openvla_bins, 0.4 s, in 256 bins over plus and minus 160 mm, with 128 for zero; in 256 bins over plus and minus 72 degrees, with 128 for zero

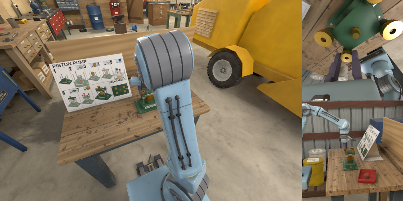R -32 -51 667, 0 72 69, 100 5 -4, 26. Base. Camera 573, 0 -73 -69

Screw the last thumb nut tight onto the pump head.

128 129 127 128 135 135 132 128 128 128
